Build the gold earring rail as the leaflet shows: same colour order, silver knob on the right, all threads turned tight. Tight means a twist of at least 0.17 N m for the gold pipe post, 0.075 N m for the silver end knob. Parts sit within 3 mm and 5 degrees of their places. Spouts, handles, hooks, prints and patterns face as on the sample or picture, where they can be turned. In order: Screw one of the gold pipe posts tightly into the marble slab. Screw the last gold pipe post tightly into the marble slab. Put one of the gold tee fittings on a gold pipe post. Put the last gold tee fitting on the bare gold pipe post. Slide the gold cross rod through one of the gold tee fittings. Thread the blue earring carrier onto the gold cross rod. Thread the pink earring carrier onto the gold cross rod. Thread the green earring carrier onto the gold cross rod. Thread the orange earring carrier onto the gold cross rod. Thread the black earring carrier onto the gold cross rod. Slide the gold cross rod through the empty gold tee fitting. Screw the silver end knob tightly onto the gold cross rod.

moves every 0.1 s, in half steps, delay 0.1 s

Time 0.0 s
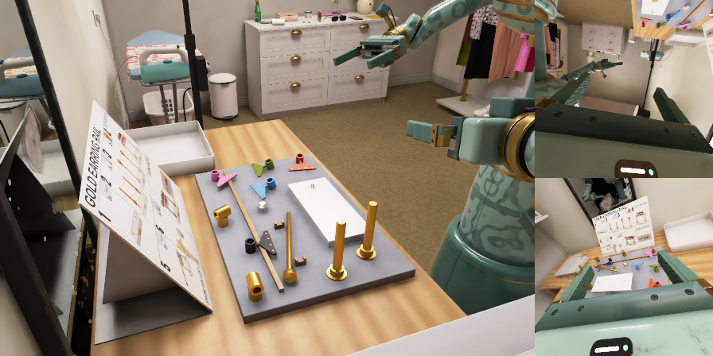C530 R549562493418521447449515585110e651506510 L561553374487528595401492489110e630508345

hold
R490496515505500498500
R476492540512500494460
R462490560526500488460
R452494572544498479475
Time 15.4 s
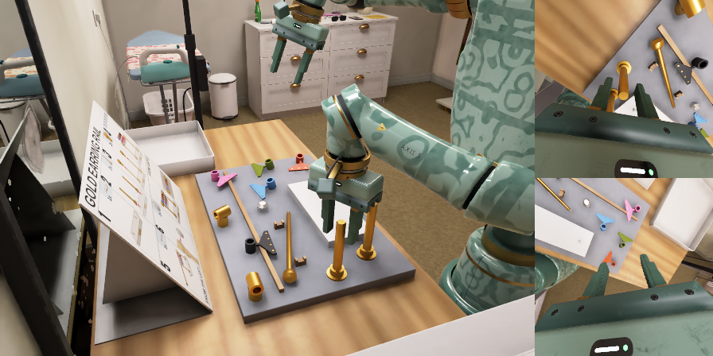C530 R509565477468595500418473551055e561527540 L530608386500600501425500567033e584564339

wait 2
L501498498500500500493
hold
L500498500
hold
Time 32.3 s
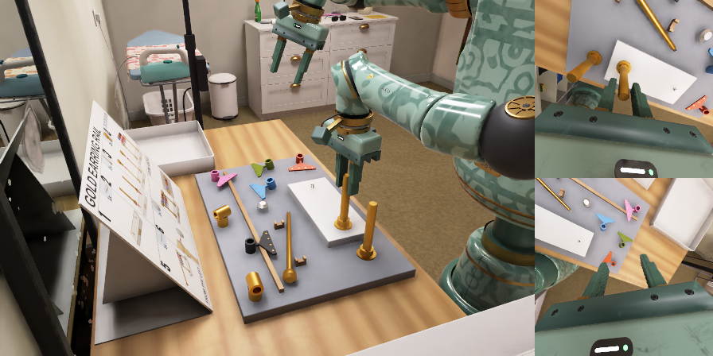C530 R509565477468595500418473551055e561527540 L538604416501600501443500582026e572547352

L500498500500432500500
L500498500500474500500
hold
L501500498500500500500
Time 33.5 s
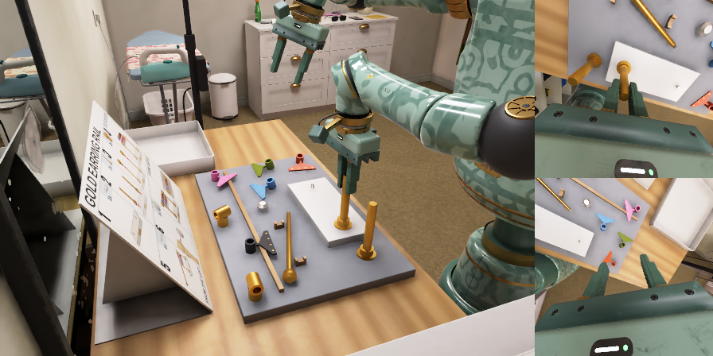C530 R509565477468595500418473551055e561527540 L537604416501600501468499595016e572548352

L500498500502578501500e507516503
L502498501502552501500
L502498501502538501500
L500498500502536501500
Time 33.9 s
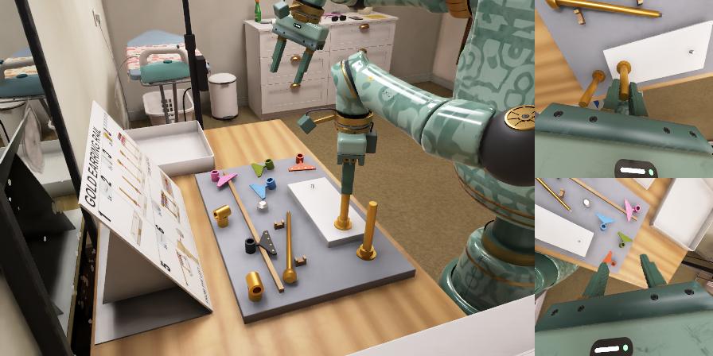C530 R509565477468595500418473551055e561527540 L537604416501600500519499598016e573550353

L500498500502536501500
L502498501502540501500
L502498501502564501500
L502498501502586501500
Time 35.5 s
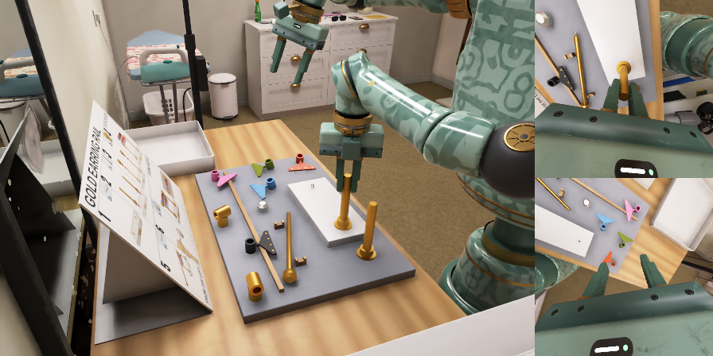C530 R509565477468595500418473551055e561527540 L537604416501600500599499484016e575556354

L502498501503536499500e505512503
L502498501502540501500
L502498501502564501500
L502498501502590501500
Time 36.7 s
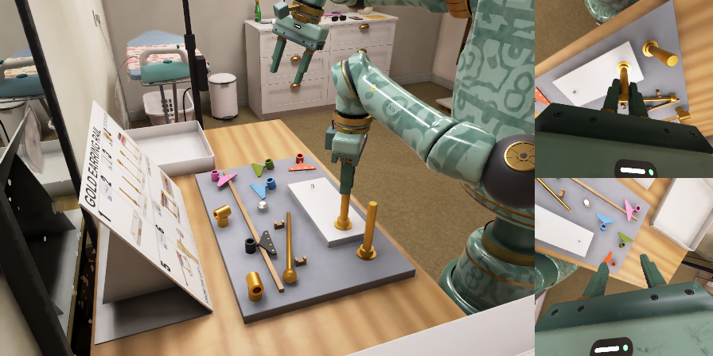C530 R509566477468595500418473551055e561527540 L537604416500600500456500410016e578561357

L502498501503608499500
L502500501503608499500e510514507
L502500501503606499500
L502500501503600499500
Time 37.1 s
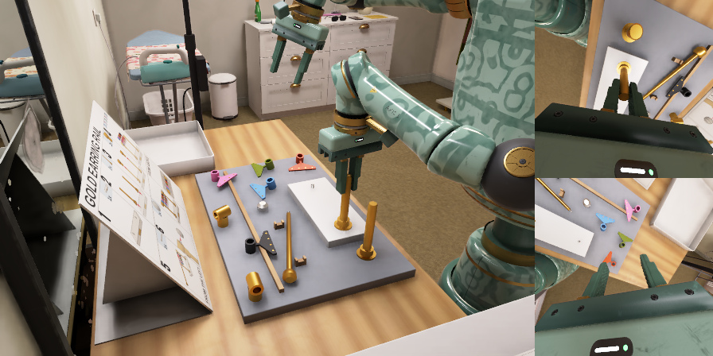C530 R509565477468595500418473551055e561527540 L537604416500600500405500468016e580563359

L502500501503564499500
L502498501503526499500
hold
hold
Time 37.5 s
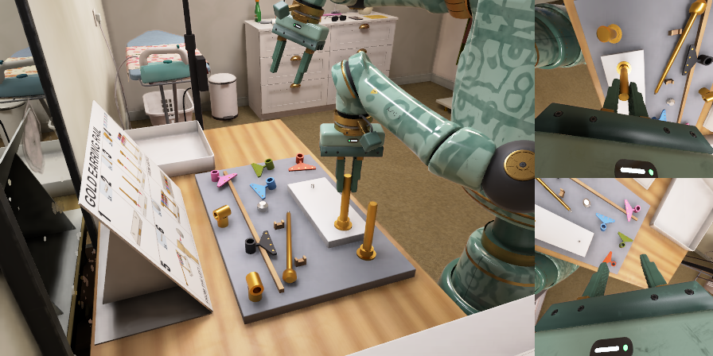C530 R509565477468595500418473551055e561527540 L537604416500600500400500506016e580564360

L502498501503452499510
L502498501501406498500e499498497
L501500498501386498500
L500500500500384500500
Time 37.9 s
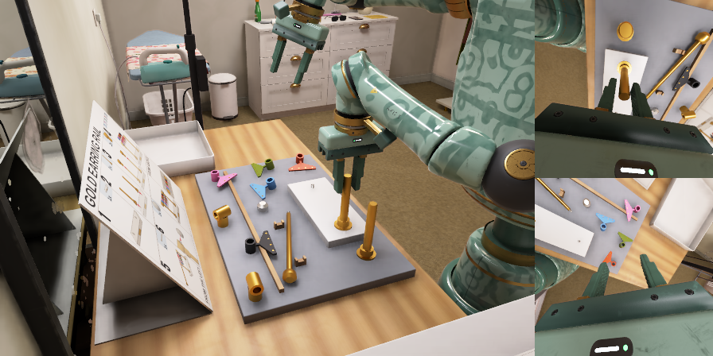C530 R509565477468595500418473551055e561527540 L538604416501600501407501464026e580564359

L500500500500384500500
L502498501500384500500
L501498498499384497500e494492495
L501498498499386497500
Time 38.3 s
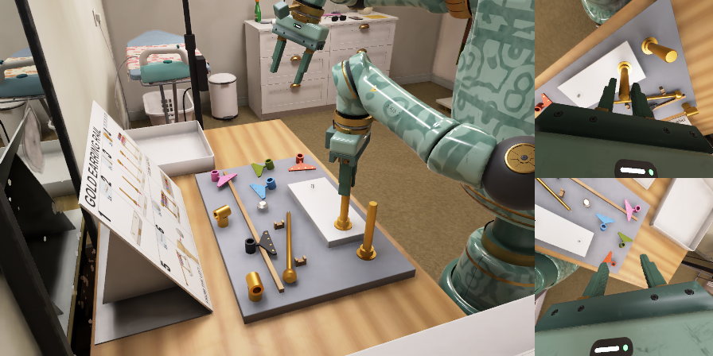C530 R509565477468595500418473551055e561527540 L537604416500600501465501406026e579562357

L500500500500386500500
L500500500500384500500
L500500500498384499500
L502498501499384497500e495490497
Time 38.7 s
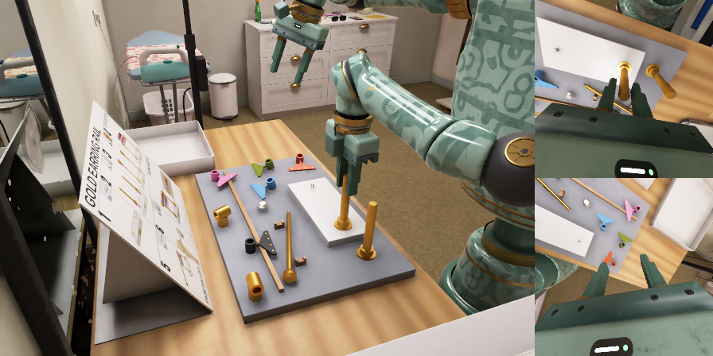C530 R509565477468595500418473551055e561527540 L537604416500600501547501412026e577560356

L502498501501384498500
L501500498500384500500
L501500498498384499500
L500498500498386499500e495486497
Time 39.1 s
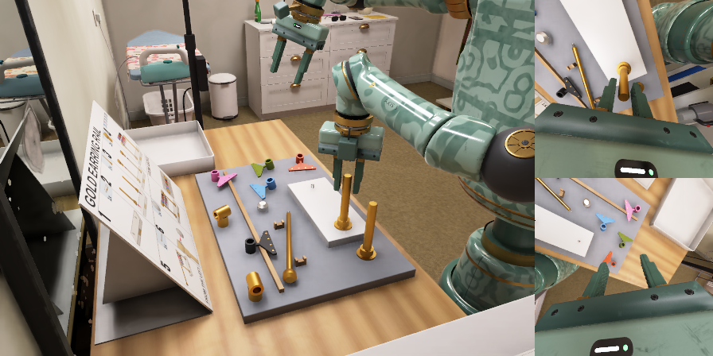C530 R509565477468595500418473551055e561527540 L537604416500600501597500476026e576557354

L500498500501384498500
L502498501501384498500
L502500501499384497500
L500500500498384499500e495488497
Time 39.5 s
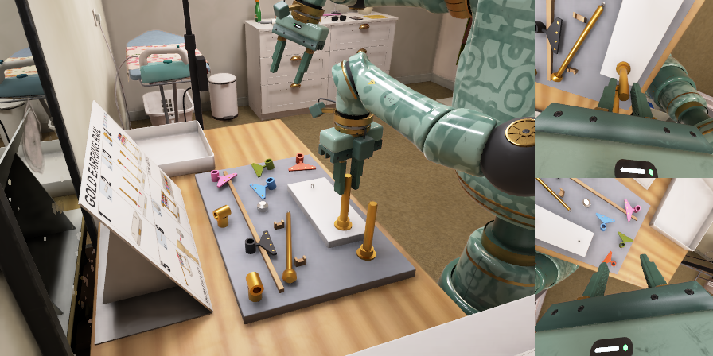C530 R509565477468595500418473551055e561527540 L538604416501600501582499557026e575554353

L500498500500386500500
L502498501500384500500
L501498498499384497500
L501498498501384498500
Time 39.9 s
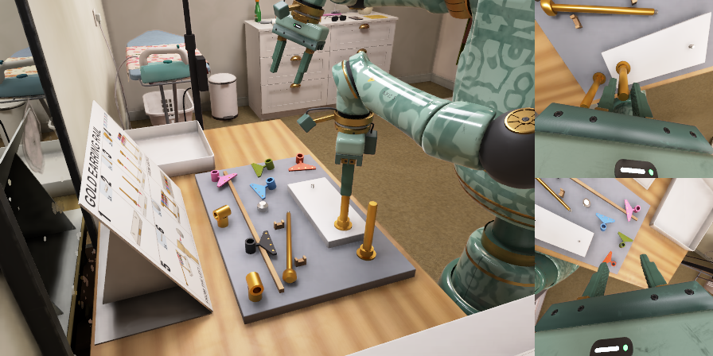C530 R509565477468595500418473551055e561527540 L537604416500600501513499599026e573551353

L500500500500386500500e495488496
L500500500500384500500
L502498501501384498500
L501498498501392498500
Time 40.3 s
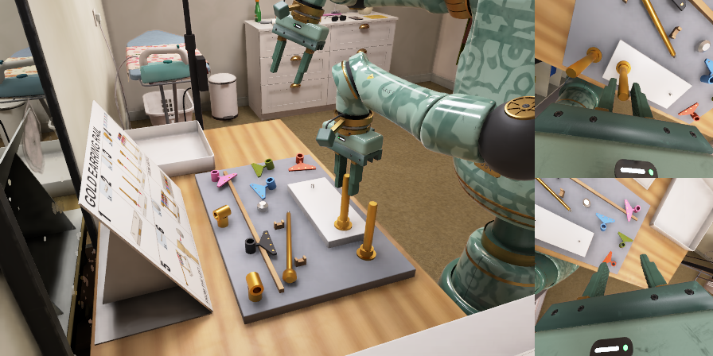C530 R509565477468595500418473551055e561527540 L537604416500600501434499575026e572548352

L501500498498432499500
hold
L502498501500496500500
hold
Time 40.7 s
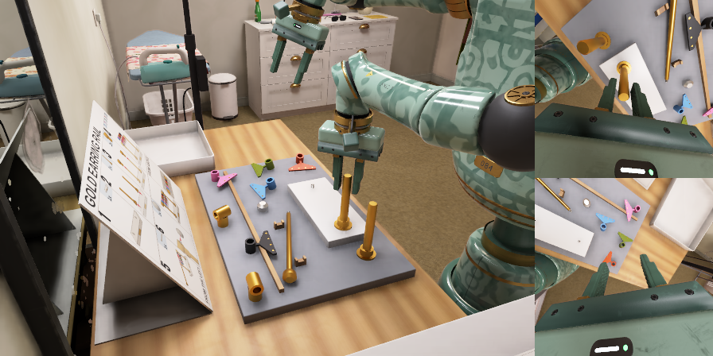C530 R509565477468595500418473551055e561527540 L537604416501600501410500543026e571544351

hold
L500500500500544500486
L500500500500588500500e507520503
L502500501502608501500
L502500501502608501500
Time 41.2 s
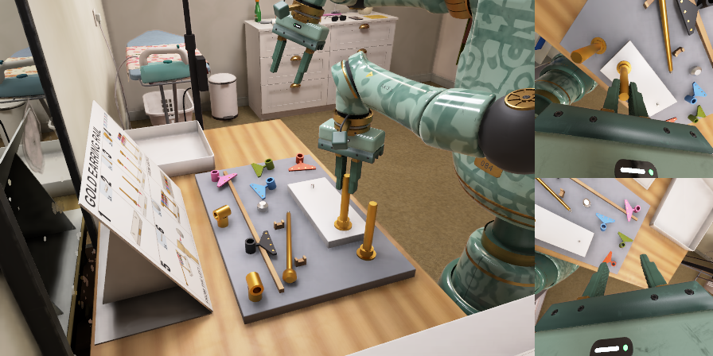C530 R509565477468595500418473551055e561527540 L537604416501600501427500568016e571546352

L502500501502608501500
L502500501502608501495
L502500501502608501500e509522504
L502500501502608501500
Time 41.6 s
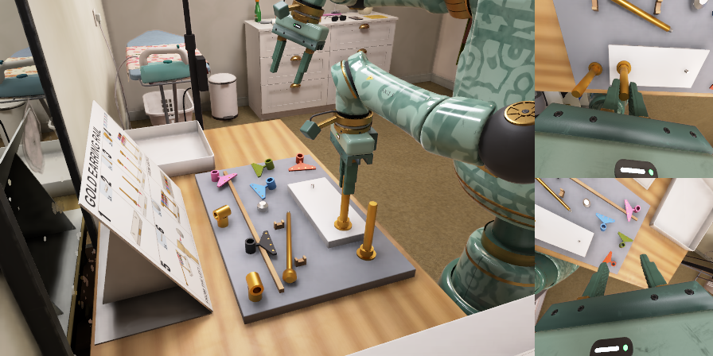C530 R509565477468595500418473551055e561527540 L537604416501600501497499600016e572549352

L502500501502608501500
L502500501504610502500
L500500500500482500500
hold
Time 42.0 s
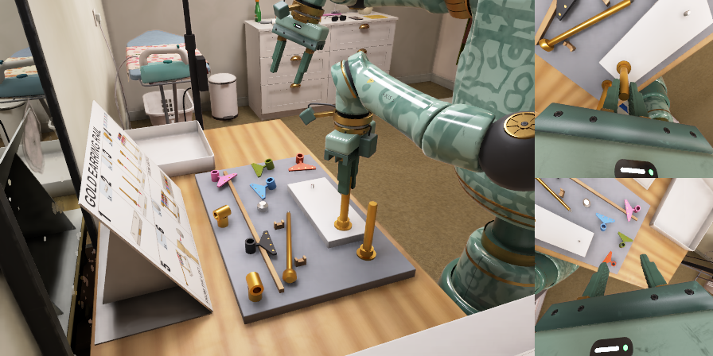C530 R509565477468595500418473551055e561527540 L537604416501600500560499580016e574553353

hold
hold
hold
L503500499500538500500
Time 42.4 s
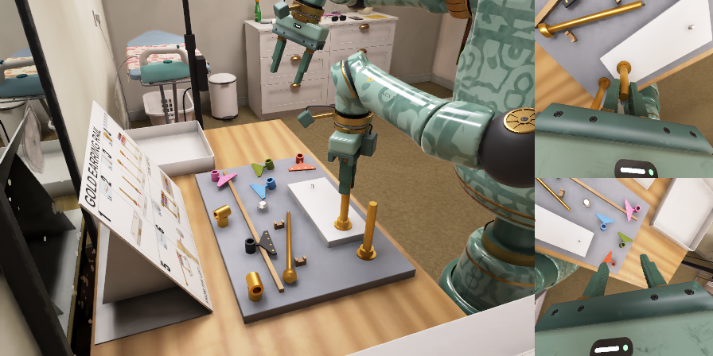C530 R509565477468595500418473551055e561527540 L537604416501600500546500589016e573551353

L503500499500576500500e507516503
L500500500501596498500
L500500500503592499500
L501500503503558499500
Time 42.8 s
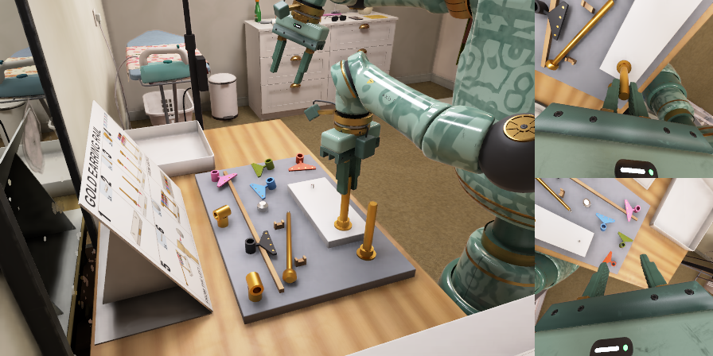C530 R510565477468595500418473551055e561527540 L537604416501600499584499554017e574553354

L501498503503522499500
hold
hold
L501500503502532501490
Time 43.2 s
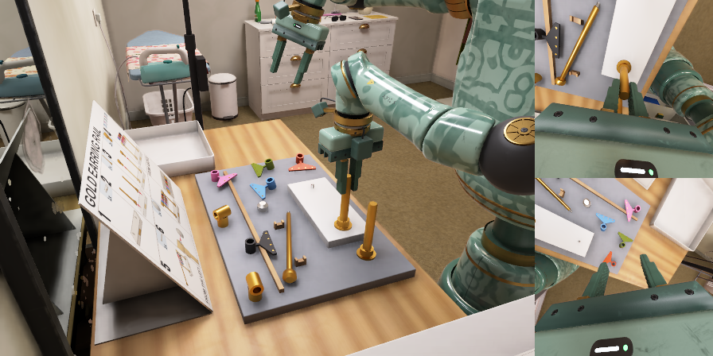C530 R509565477468595500418473551055e561527540 L538604416501600500592499539016e574554354

L501500503503564499500
L501500503503578499500e506514505
L502500501501574498500
L503500499501548498500
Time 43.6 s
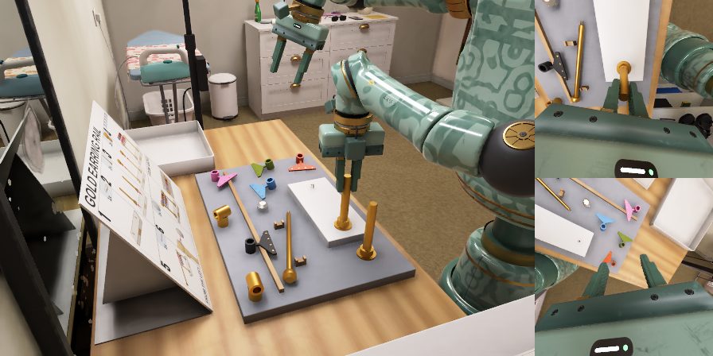C530 R509565478468595500418473551055e561527540 L537604416500600500600500498016e575555355

hold
hold
hold
L503500499501502498511
hold
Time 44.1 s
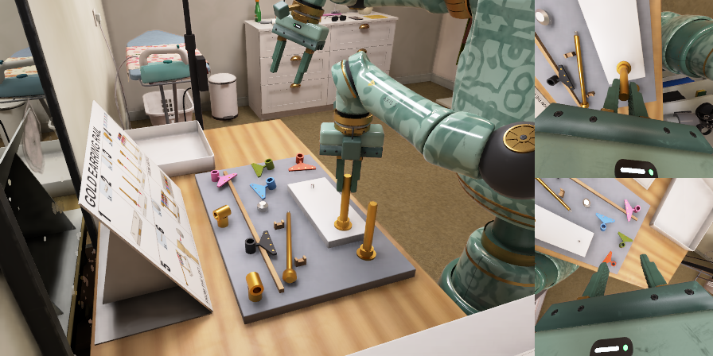C530 R509565477468595500418473551055e561527540 L537604416500600500599500485016e575556355

hold
L500498500
L500486500
L500464500500498500500
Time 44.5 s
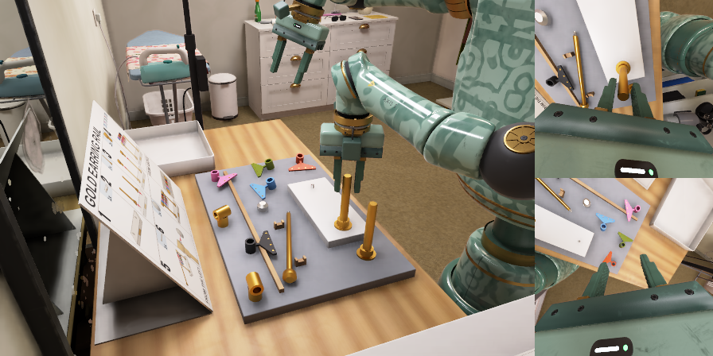C530 R509565477468595500418473551055e561527540 L538604416501600500599499485027e575556355

L499446497499496502500
L500438496
R508504484503496499500 L494440471500500504500e491468469
R519512456505486498500 L487446434501500512500e502480436
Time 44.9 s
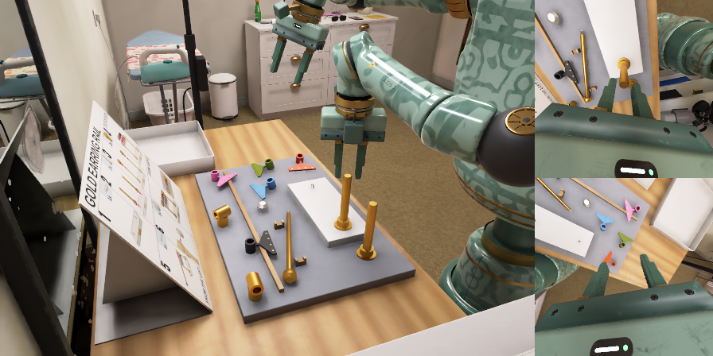C530 R509565477468595500418473551055e561527540 L537594415500600500599500486027e573550353

R532518424512462494500 L482456400500500518500e515488409
R543524401520428490500 L478464385500500522500e526498399
R550528391526402488484 L477470378499500524500e540506399
R550530391527390486500e426504418 L477476378499500524500e549512404
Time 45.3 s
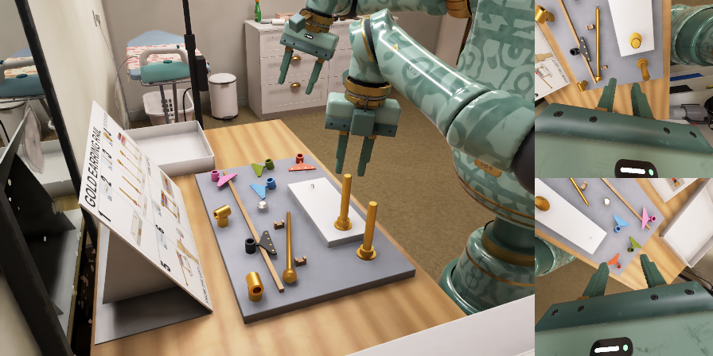C530 R516569464472596500407473523055e551533531 L534584398488599500598512486027e575547336

R550528393525388485500e431492413 L478476380499500524500e555514413
R549530395522388486500e437496405 L479478383498502523500e560518422
R550530393520386485500e444502400 L481480397498500519500e554514439
R550530393516384485500 L487486421499500511500e541508457
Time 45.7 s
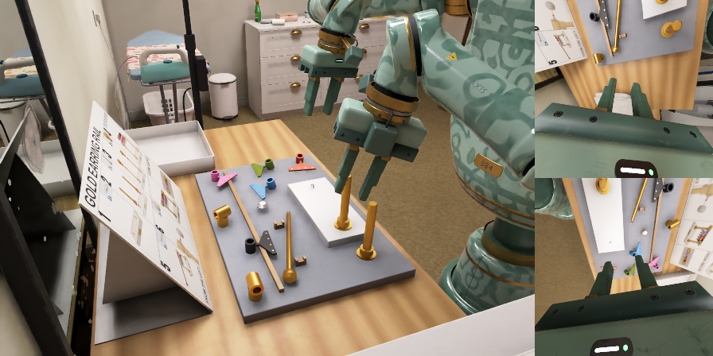C530 R526576441481598500419485444039e536533513 L529579372471596500595529485027e587550317

R549530395511386486500 L492490452500500504500
R549532395510386485500 L498496481
R549536395507388486500 L500498496
R549540395504394487500e490512393
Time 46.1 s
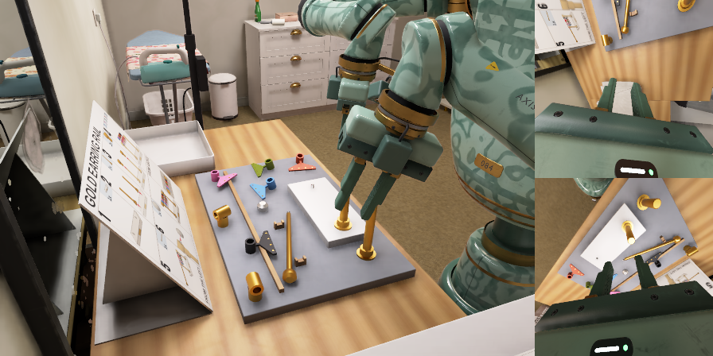C530 R535582421490600500477498403039e528533490 L527577361466594501593534485027e593551311

R541542411501418489500
R530544437499452493500
R517534466497480496500
R506516487
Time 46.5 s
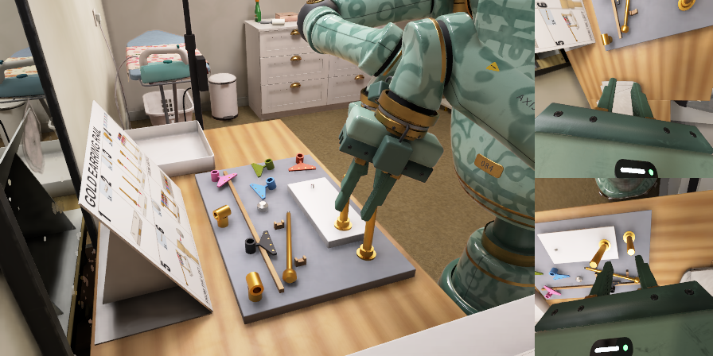C530 R545592400499600501546501411039e527535470 L527577360466594500593534485027e593551311

hold
R500500500
hold
R503508499
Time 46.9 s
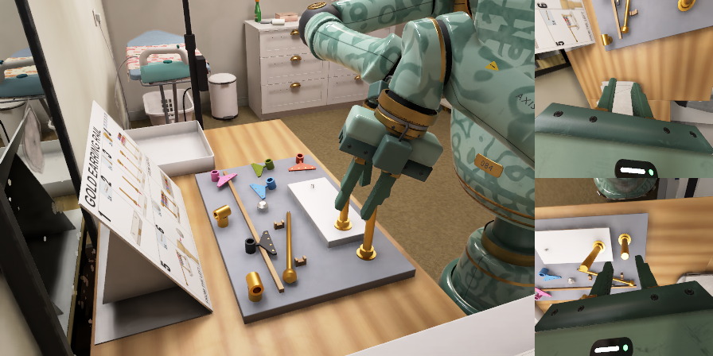C530 R546594399500600500548500412039e528537469 L527577360466594500593534485027e593551311

R503526499
R503542499
R501550498
R501548498
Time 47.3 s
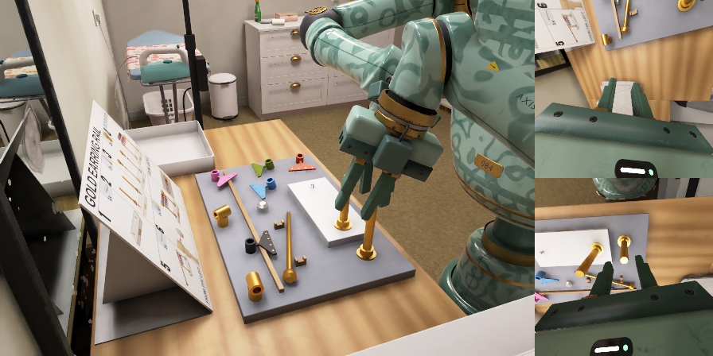C530 R546599398500600500547500412039e528540469 L527577360466594500593534485027e593551311

R502542501
R502526501
R502512501
R500502500
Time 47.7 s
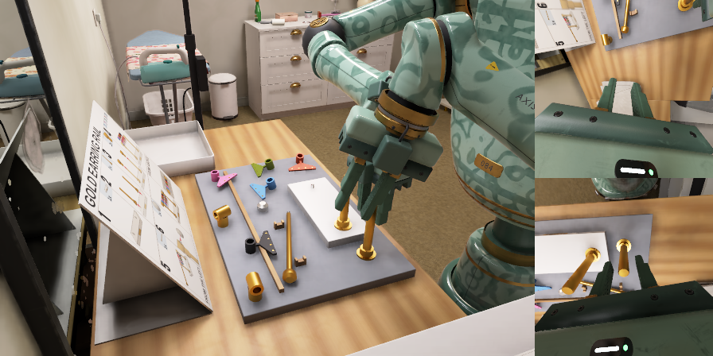C530 R546607398500600500547500412039e530544468 L527577360466594500593534485027e593551311

hold
R500498500500500500471
Re503508504
hold
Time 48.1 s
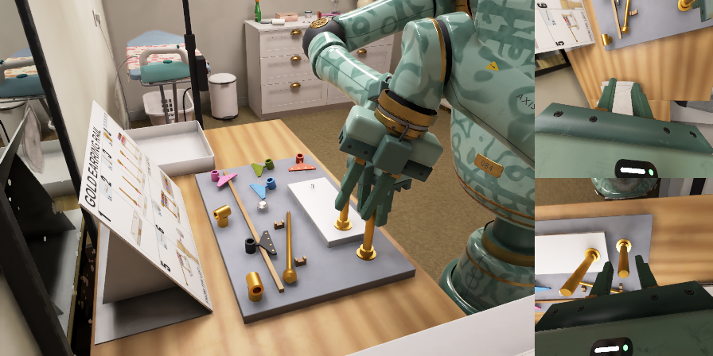C530 R546608398500600500547500412033e530545468 L527577360466594500593534485027e593551311

hold
hold
R502498501500500500493
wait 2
R500500500
R500496500
R498476499
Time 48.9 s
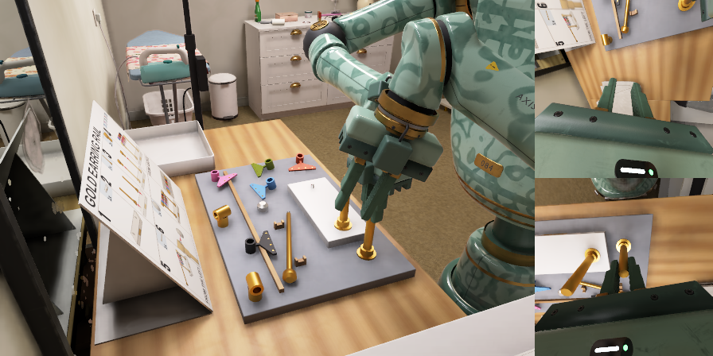C530 R546608398500600499547500412016e530546469 L527577360466594500593534485027e593551311

R491456500
R461448503
R428452507
R404456516
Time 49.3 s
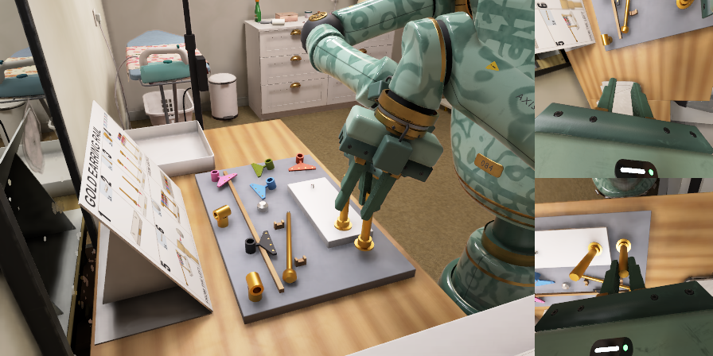C530 R544602398500600499547500412016e529541469 L527577360466594500593534485027e593551311

R393460524
R394466540e494472539
R401472557
R418478578500502500500
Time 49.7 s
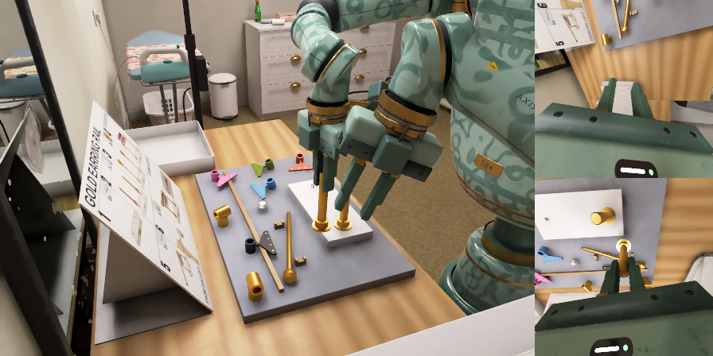C530 R521592403500600499547499412016e527533476 L527577360466594500593534485027e593551311

R439482595
R469492610
R500500615
R531510610e535504606
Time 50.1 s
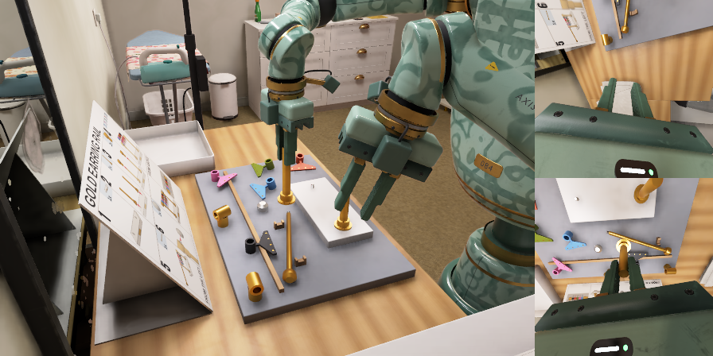C530 R508589422500600499547499412016e528529492 L527577360466594500593534485027e593551311

R552518603e544510601
R568526593
R571528579
R560532556
